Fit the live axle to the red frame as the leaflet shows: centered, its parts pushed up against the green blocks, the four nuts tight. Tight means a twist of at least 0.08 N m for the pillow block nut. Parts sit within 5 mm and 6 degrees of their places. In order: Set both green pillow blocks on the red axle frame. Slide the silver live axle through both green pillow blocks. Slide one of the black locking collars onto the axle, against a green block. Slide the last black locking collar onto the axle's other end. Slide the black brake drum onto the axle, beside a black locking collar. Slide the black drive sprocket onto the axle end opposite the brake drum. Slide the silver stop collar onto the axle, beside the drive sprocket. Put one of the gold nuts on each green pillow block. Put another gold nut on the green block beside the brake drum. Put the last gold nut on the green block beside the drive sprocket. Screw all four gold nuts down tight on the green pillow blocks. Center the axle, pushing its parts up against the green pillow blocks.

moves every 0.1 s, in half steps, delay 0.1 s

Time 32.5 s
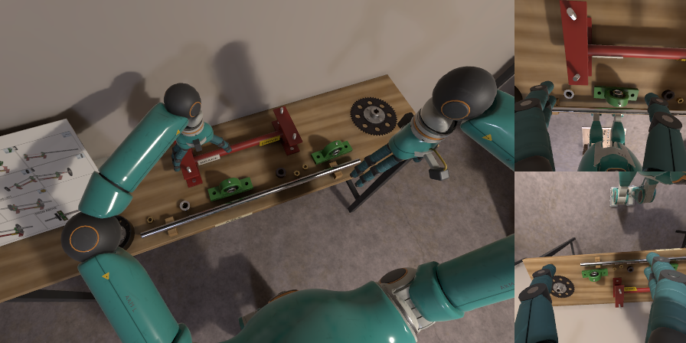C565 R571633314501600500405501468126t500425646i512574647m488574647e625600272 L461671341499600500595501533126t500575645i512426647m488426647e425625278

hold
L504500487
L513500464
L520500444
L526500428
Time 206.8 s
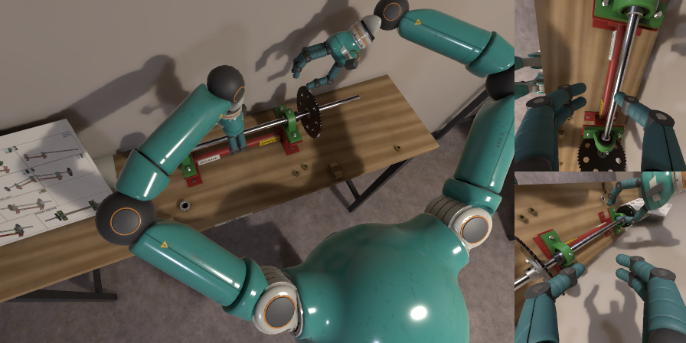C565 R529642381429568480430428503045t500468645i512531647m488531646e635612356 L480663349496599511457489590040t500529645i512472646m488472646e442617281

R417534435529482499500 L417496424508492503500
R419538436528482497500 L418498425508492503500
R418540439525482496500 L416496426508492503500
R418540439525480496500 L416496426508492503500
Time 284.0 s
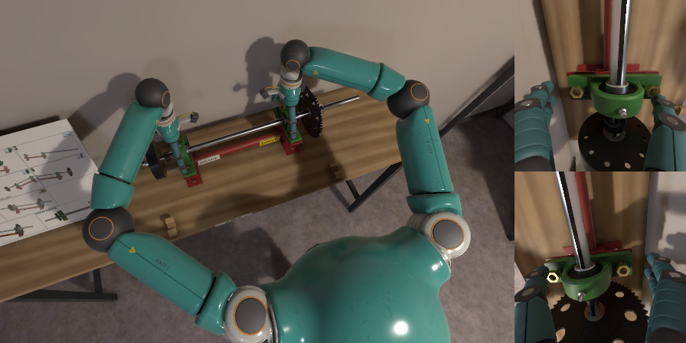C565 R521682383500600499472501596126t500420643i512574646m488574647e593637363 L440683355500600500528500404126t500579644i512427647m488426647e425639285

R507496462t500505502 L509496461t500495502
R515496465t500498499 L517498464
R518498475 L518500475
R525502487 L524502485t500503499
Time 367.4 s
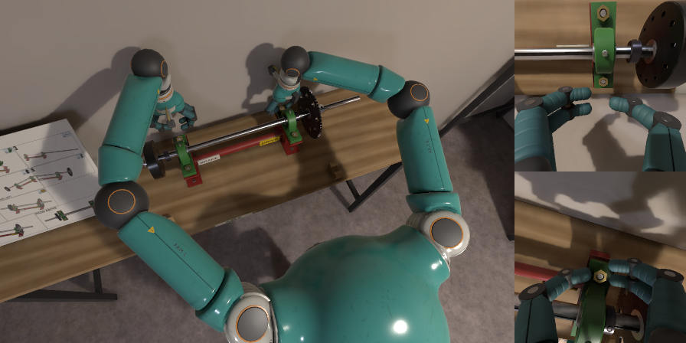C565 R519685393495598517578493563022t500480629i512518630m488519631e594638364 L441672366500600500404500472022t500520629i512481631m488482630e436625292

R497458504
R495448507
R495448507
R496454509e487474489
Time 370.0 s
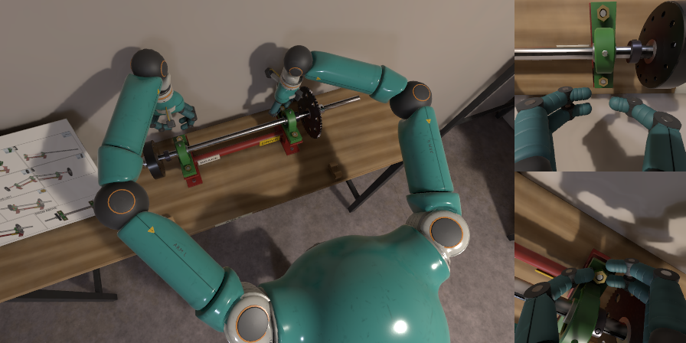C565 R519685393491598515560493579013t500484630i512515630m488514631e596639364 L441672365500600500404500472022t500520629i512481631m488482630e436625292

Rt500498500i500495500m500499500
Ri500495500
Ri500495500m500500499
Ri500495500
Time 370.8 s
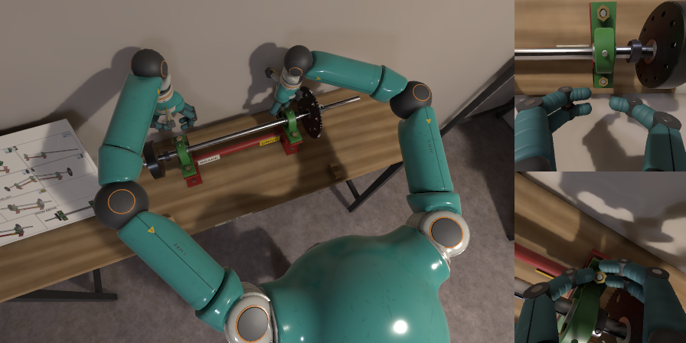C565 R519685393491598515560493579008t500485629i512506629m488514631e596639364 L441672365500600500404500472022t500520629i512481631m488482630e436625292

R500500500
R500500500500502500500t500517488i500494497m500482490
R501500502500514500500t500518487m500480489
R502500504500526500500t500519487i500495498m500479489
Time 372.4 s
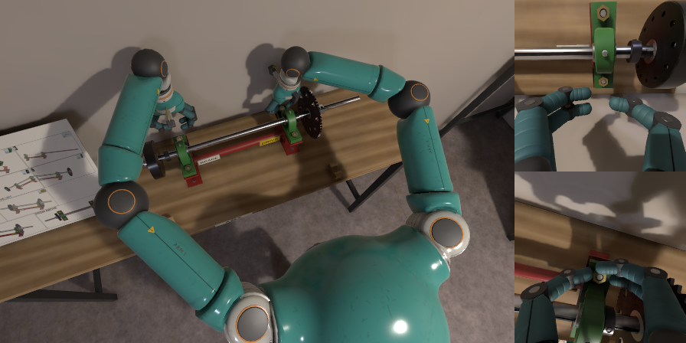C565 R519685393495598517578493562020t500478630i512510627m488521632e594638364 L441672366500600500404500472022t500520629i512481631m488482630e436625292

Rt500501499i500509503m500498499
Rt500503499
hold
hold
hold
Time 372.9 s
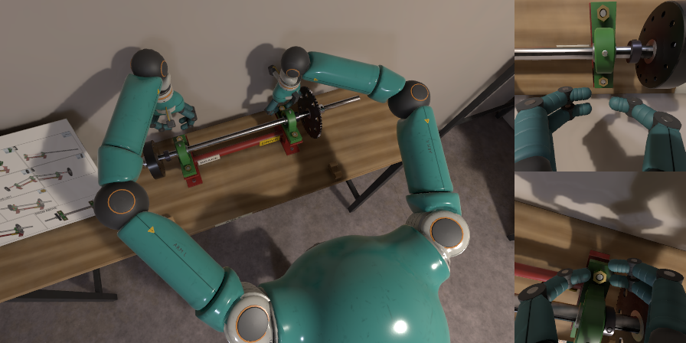C565 R519685393495598517578493562022t500480629i512518630m488519631e594638364 L441672365500600500404500472022t500520629i512481631m488482630e436625292

R500498500
R500482500
R498464501
R496450505
R495446507
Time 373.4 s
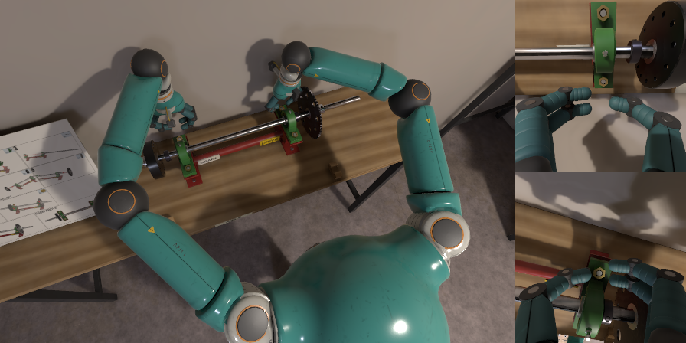C565 R519680394495598517578493562022t500480629i512518630m488519631e594637363 L441672366500600500404500472022t500520629i512481631m488482630e436625292

R495452507
R495460507
R497478504
R498492501
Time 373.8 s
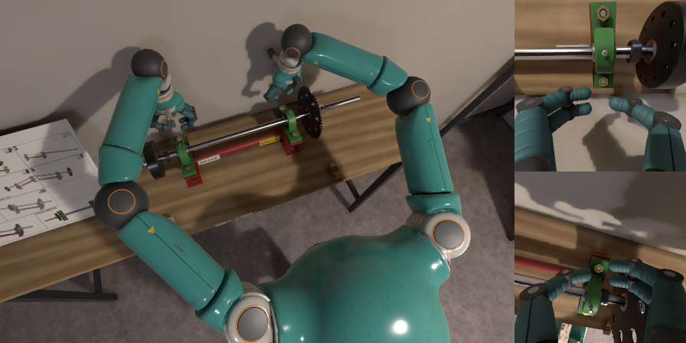C565 R518671395495598517578493562022t500480629i512518630m488519631e590632362 L441672365500600500404500472022t500520629i512481631m488482630e436625292

hold
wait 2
R503518496498488501500
R505534493498474501500
R507542492500468500500
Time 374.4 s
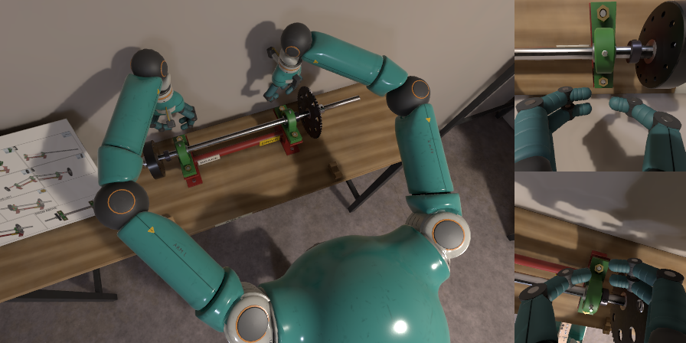C565 R518672395495598517576493565022t500480629i512518630m488519631e591632362 L441672365500600500404500472022t500520629i512481631m488482630e436625292

R504540491502468499500
R501538493500478500500e518512504
R501536497500490500500e511508503
R502530499e505512504
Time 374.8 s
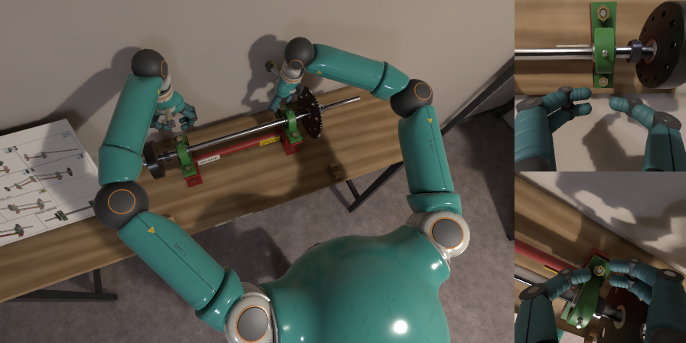C565 R519681393491599515560493580022t500480629i512518630m488519631e596637364 L441672365500600500404500472022t500520629i512481631m488482630e436625292

R500522500
R500512500
hold
hold
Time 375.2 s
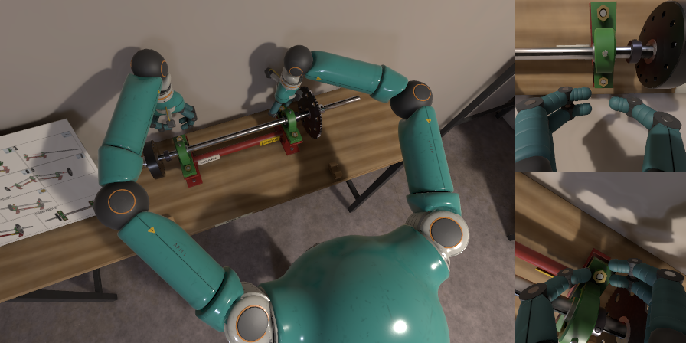C565 R519685393491598515559493580022t500480629i512518630m488519631e596639364 L441672366500600500404500472022t500520629i512481631m488482630e436625292

Rt500504500i500496500m500496500
Rt500505500i500495500m500495500
Rm500495500
Rt500504500i500495500m500495500
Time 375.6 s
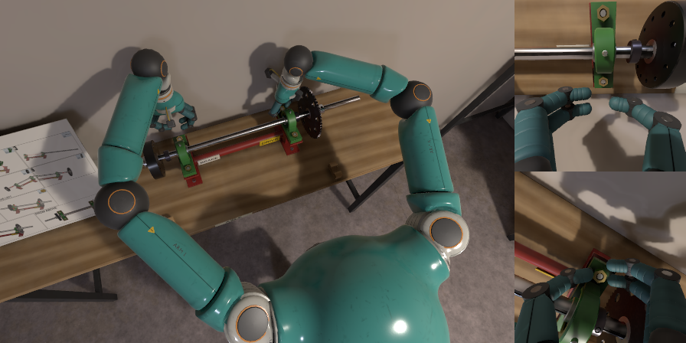C565 R519685393491598515560493580014t500484629i512515630m488515631e596639364 L441672366500600500404500472022t500520629i512481631m488482630e436625292

Ri500495500m500495500
Rt500498500i500495500m500495500
Ri500495500m500500499
R500502500i500495500
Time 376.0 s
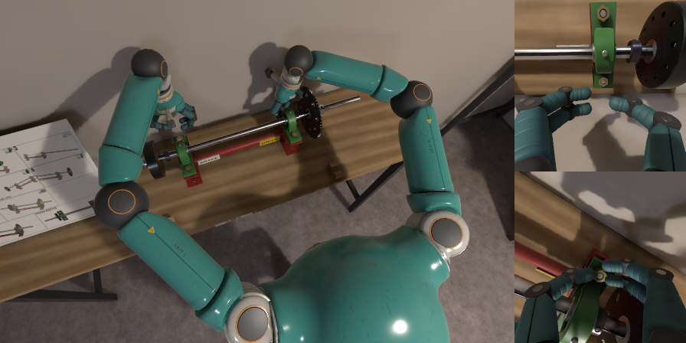C565 R519685393491598515560493580010t500484630i512510630m488513632e596639364 L441672365500600500404500472022t500520629i512481631m488482630e436625292

Ri500495500
Rt500505498i500498498m500496498
Rt500512494i500494495m500489495
Rt500518489i500490492m500484492
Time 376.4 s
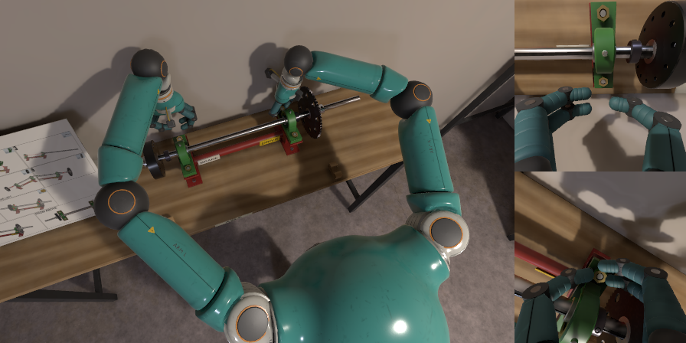C565 R519685393491598515560493580008t500484629i512505630m488514630e596639364 L441672365500600500404500472022t500520629i512481631m488482630e436625292

R500500500500502500500t500514491i500493495m500486493
R501500502500514500500t500514492i500496499m500485493
R501502502500526500500t500514490i500498500m500483491
R502502504500532500500t500515490i500497500m500482491
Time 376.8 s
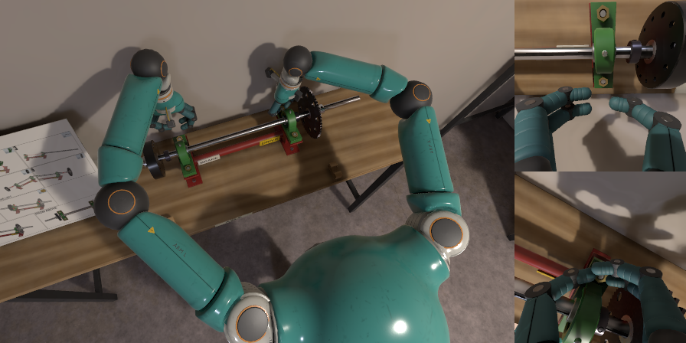C565 R519685393492598516565493576003t500486629i512498625m488515632e596638364 L441672365500600500404500472022t500520629i512481631m488482630e436625292

R502502504500530500500t500516489i500496498m500480489
R504502503500520500500t500518488i500495498m500478488
Rt500514491i500497498m500483491
Rt500505497i500499499m500494497
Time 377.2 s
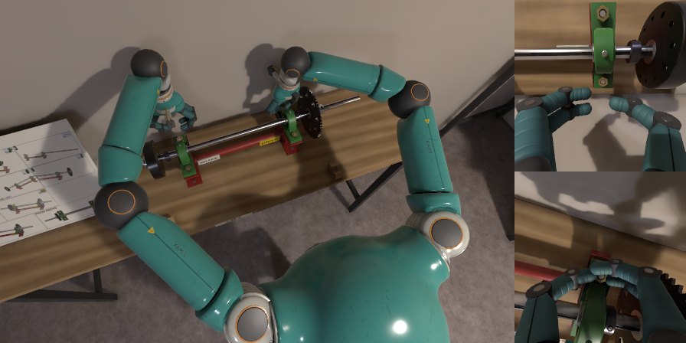C565 R519685393495598517577493563001t500487629i512497625m488514632e594638364 L441672365500600500404500472022t500520629i512481631m488482630e436625292

Rt500499500i500502500m500501500
Rt500498500i500503500m500502500
R501502502t500496500i500504500m500504500
Rt500496500i500505501m500505500
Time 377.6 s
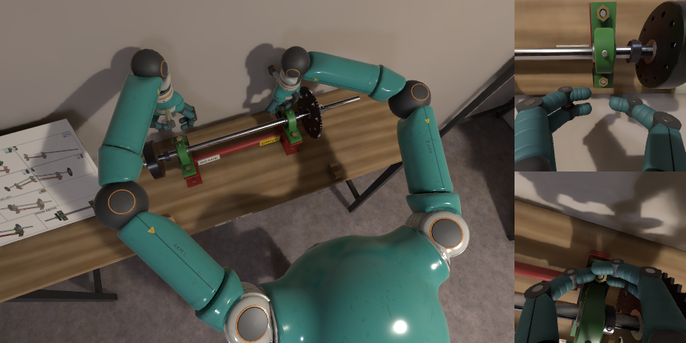C565 R519685393495598517577493563005t500485629i512498625m488515632e595638364 L441672365500600500404500472022t500520629i512481631m488482630e436625292

Rt500492500i500516503m500506499
Ri500517504m500502499
Rt500498500i500514504
Rt500501500i500508503
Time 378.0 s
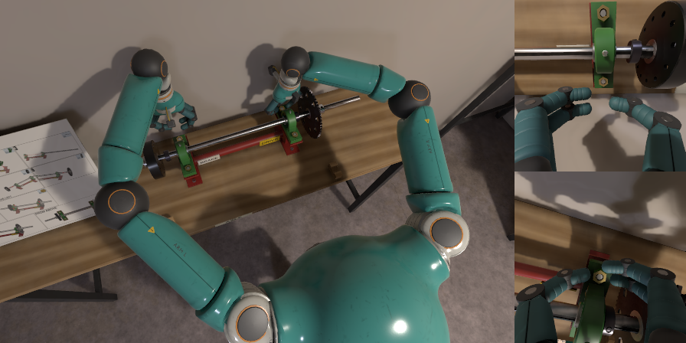C565 R519685393495598517577493563021t500478629i512513628m488520631e595638364 L441672366500600500404500472022t500520629i512481631m488482630e436625292

Ri500504502
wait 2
Ri500501500
R500498500
R500482500
R500464500
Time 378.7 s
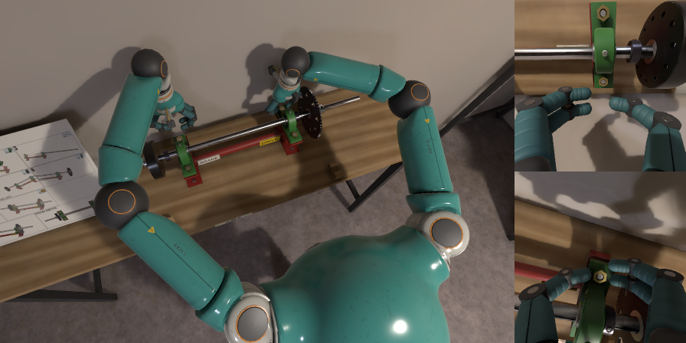C565 R519685393495598517577493563023t500479629i512519630m488520631e595638364 L441672366500600500404500472022t500520629i512481631m488482630e436625292

R497450504
R495448507
R494452510
R494462510
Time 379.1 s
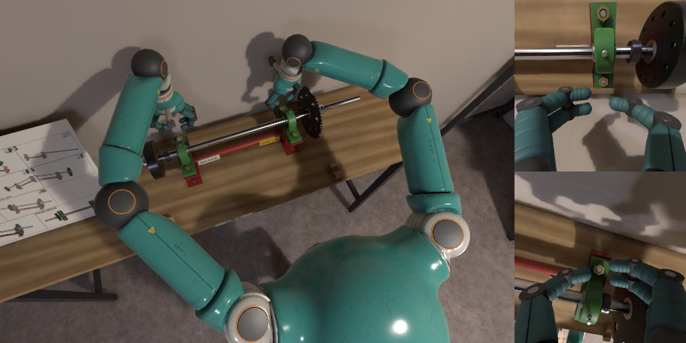C565 R519674394495598517577493563023t500479629i512519630m488520631e591633362 L441672365500600500404500472022t500520629i512481631m488482630e436625292

R496478505
R498492501
hold
hold
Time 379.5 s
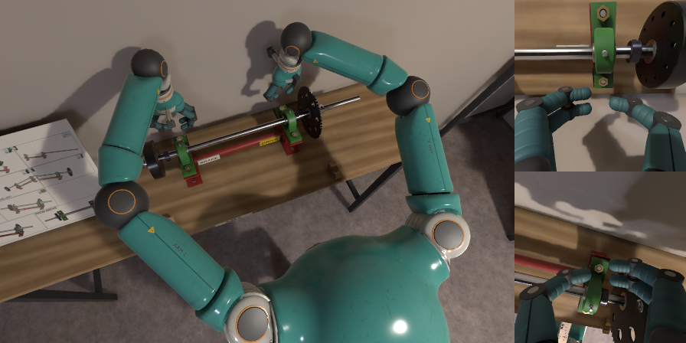C565 R518670395495598517577493563023t500479629i512519630m488520631e590632361 L441672366500600500404500472022t500520629i512481631m488482630e436625292

hold
R502518495500488500500
R504534491500476500500
R506544490500470500500
R504542491500470500500
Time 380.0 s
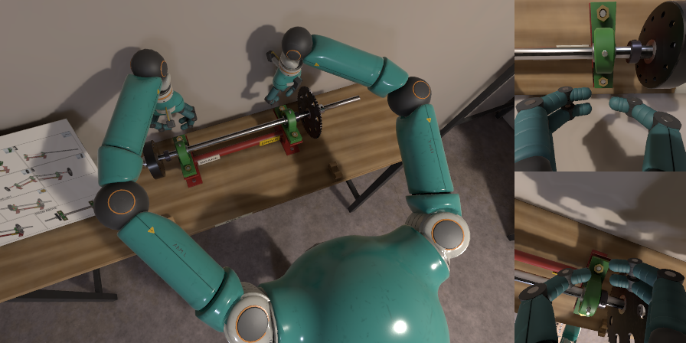C565 R519675394493598516569493572023t500479629i512519630m488520631e594635363 L441672365500600500404500472022t500520629i512481631m488482630e436625292

R503542494500480500500
R501536497
R500528500
R500522500
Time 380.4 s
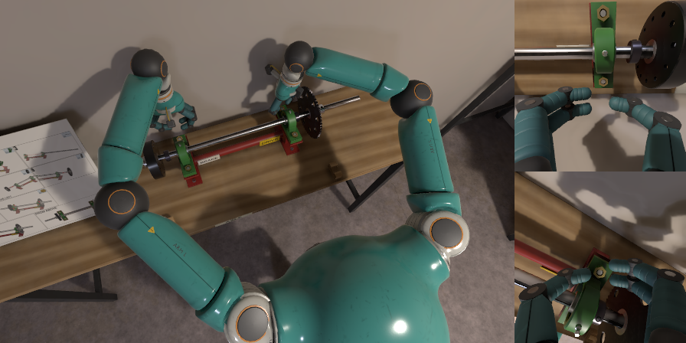C565 R519683393491598516560493579023t500479629i512519630m488520631e596639364 L441672366500600500404500472022t500520629i512481631m488482630e436625292

hold
hold
R500500500
Rt500505500i500495500m500494499
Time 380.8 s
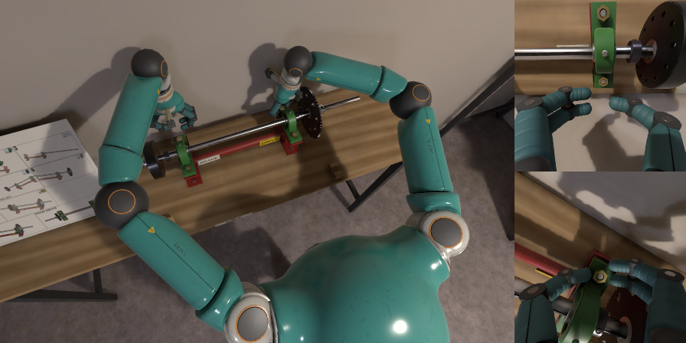C565 R519685393491598515560493579023t500479629i512519630m488520631e596639364 L441672365500600500404500472022t500520629i512481631m488482630e436625292

hold
Rt500505500i500495500
Rt500503500i500495500m500495500
Rt500503500i500495500m500495500
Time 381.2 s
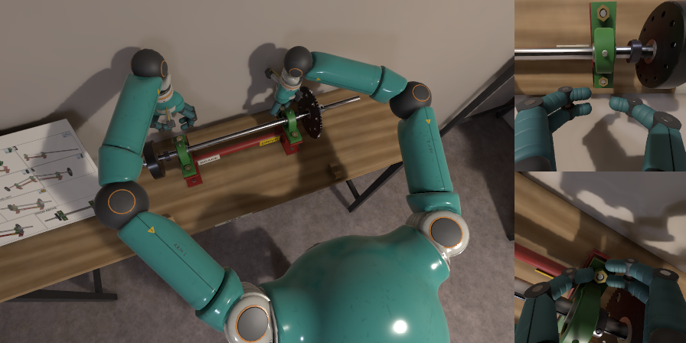C565 R519685393491598515561493579012t500484630i512514630m488514631e596639364 L441672365500600500404500472022t500520629i512481631m488482630e436625292

Rt500498500i500495500m500501500
R500500500i500495500m500501499
Ri500495500
Ri500495500
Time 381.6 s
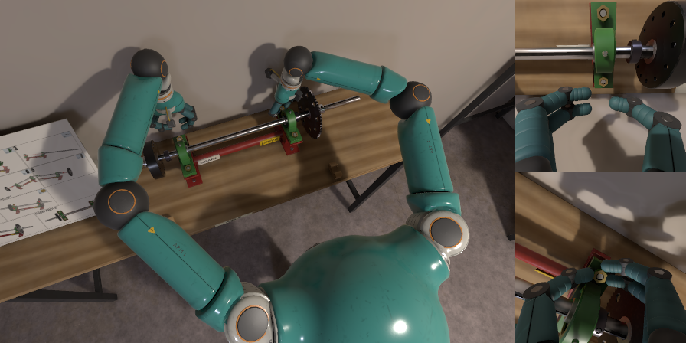C565 R519685393491598515561493579011t500483630i512508631m488515631e596639364 L441672366500600500404500472022t500520629i512481631m488482630e436625292

Rt500505498i500498499m500496499
Rt500513494i500493495m500490496
Rt500519488i500489491m500485492
Rt500519488i500489492m500484491
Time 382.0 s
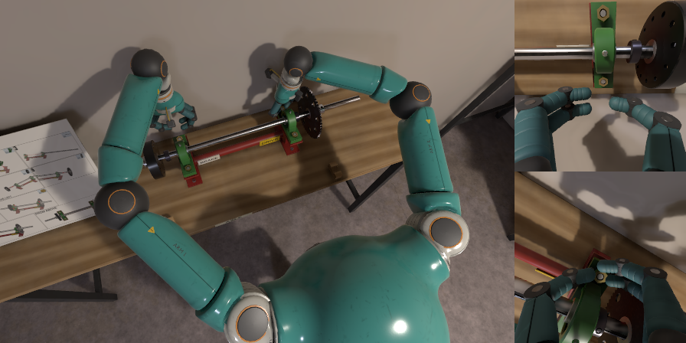C565 R519685393491598515561493579006t500486629i512503628m488514631e596639364 L441672365500600500404500472022t500520629i512481631m488482630e436625292

Rt500519487i500492495m500481490
R502500504500506500500i500495498m500480489
R502502504500520500500t500519486m500479488
R502502504500530500500i500495498m500478488
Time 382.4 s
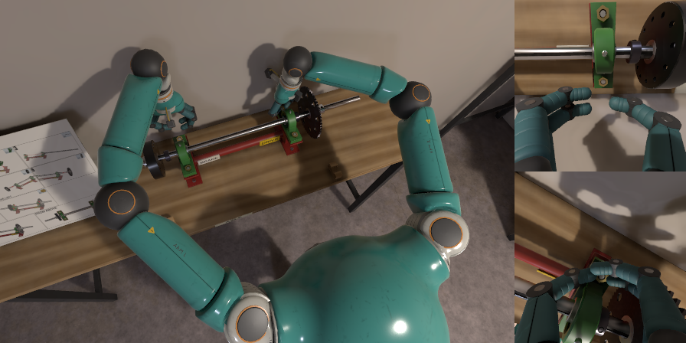C565 R519685393492598516563493577002t500487630i512497625m488515631e596639364 L441672365500600500404500472022t500520629i512481631m488482630e436625292

R505502504498532501500
R505502504498526501500
R504502503499514498500t500519486i500494497m500478487
Rt500510493i500497498m500488494e499494498
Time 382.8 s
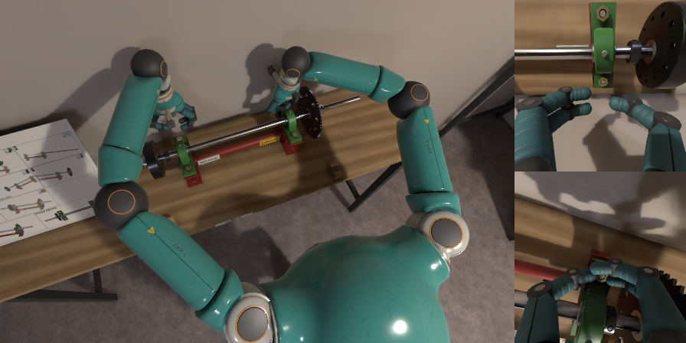C565 R519685393494598517577494563001t500488630i512496625m488515632e595639364 L441672365500600500404500472022t500520629i512481631m488482630e436625292

Rt500500499i500500499m500499500
Rt500498500i500502500m500502500
Rt500497500i500503500m500503500
Rt500497500i500504501m500505500
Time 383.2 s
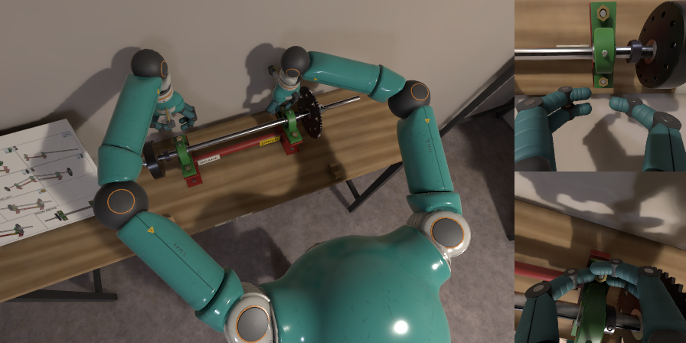C565 R519685393495599517578493563004t500485630i512497625m488516632e594638364 L441672365500600500404500472022t500520629i512481631m488482630e436624292

Rt500493500i500514502m500508499
Rt500492500i500518504m500505499
Rt500495500i500516504m500504499
Rt500499499i500511503m500499499
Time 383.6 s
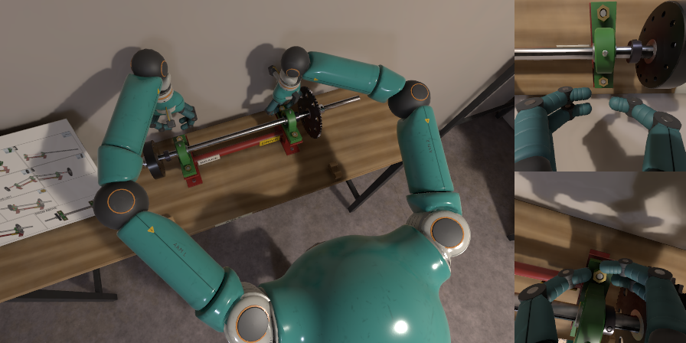C565 R520685393495599517578493563020t500479630i512511628m488522631e594638364 L441672366500600500404500472022t500520629i512481631m488482630e436624292

Rt500502500m500497500
Ri500503501m500497500
hold
R500490500
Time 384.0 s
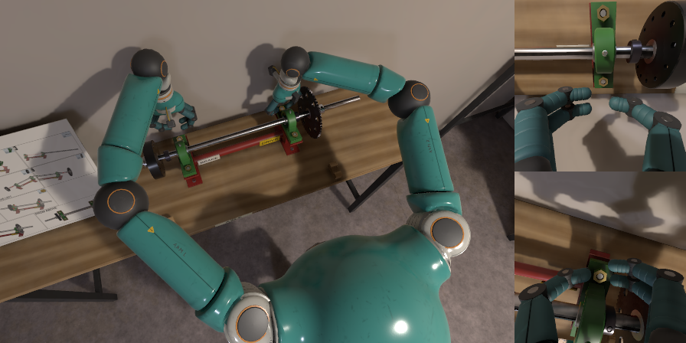C565 R519685393495599517578493563022t500480630i512518630m488520631e594638364 L441672366500600500404500472022t500520629i512481631m488482630e436624292

R498472501
R497456504
R495448507
R493448508
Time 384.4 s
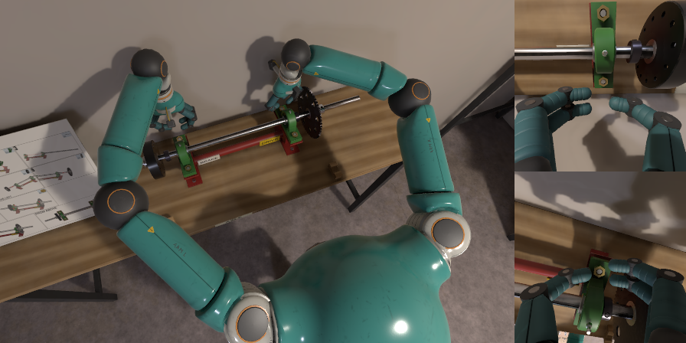C565 R519679394495599516578493563022t500480630i512518630m488519631e593636363 L441672365500600500404500472022t500520629i512481631m488482630e436624292

R493454508
R497468506
R499486503
hold
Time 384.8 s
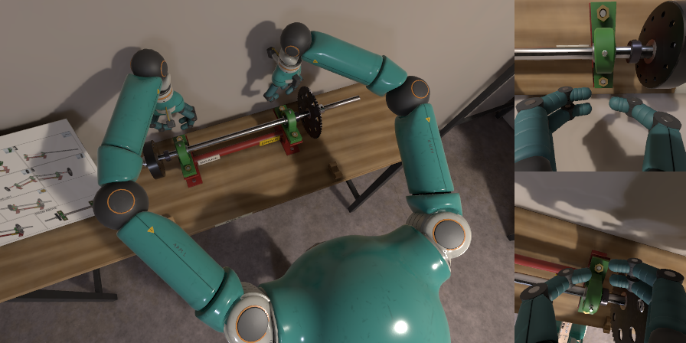C565 R518670395496599516578493563022t500480630i512518630m488519631e590632361 L441672365500600500404500472022t500520629i512481631m488482630e436624292

R500500500
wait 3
R502526495506490503500
R506550490512480505500
R508560489512482505500
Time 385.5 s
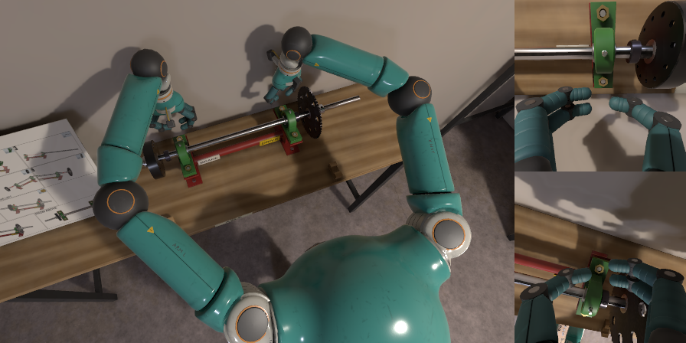C565 R518676394492598520573492568022t500480630i512518630m488519631e594634363 L441672365500600500404500472022t500520629i512481631m488482630e436624292

R505554493508488503500
R501542497504492500500
R500526500
R500514500
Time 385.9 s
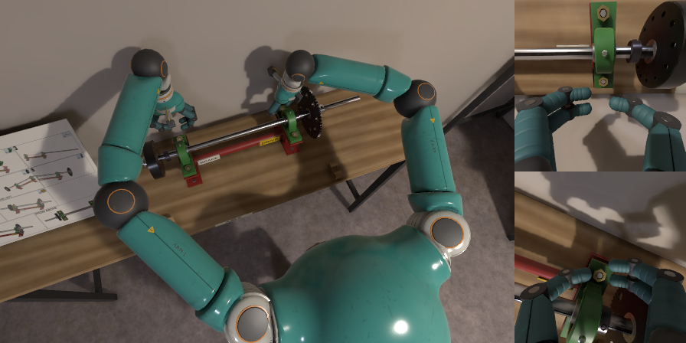C565 R519684393490597524569489572022t500480630i512518630m488519631e598638364 L441672365500600500404500472022t500520629i512481631m488482630e436624292

hold
hold
Rt500504500i500496501m500495500
Rt500505500
Ri500495500m500495500
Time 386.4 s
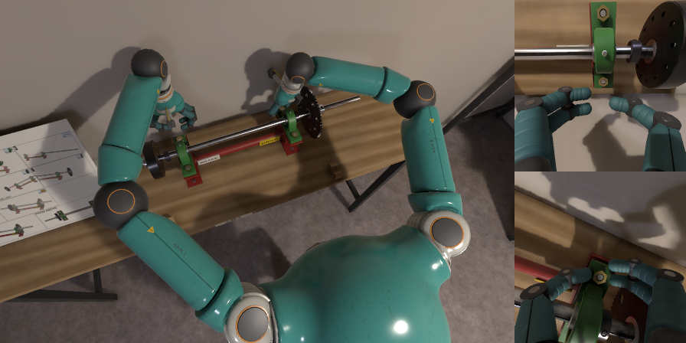C565 R519685393490597524569490572021t500481630i512518630m488519631e598639364 L441672365500600500404500472022t500520629i512481631m488482630e436624292

Rt500504500i500494500m500494500
Ri500494500m500495500
Rt500498500i500495500m500499500
Rt500498499i500494500m500500499
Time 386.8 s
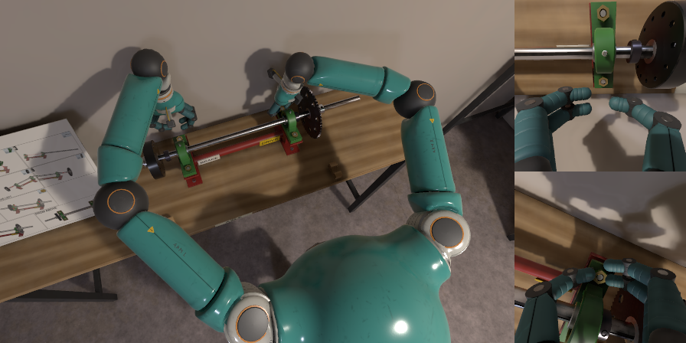C565 R519685393490597524569490572010t500485630i512512631m488514632e598639364 L441672365500600500404500472022t500520629i512481631m488482630e436624292

Ri500494500
Rt500504498i500498498m500495498
Rt500511494i500494495m500490495
Rt500517490i500491492m500485492
